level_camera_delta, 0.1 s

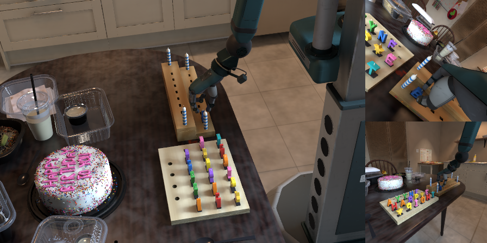R 10 949 1218, -2 100 -1, -99 -2 -15, 10, tips 15 29 124, 15 64 126, 6 44 74. Base. Camera 1016, -4 63 77, 100 6 0

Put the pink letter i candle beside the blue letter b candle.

R507461502500500500501t500499500i500501500m500500500 B500500500
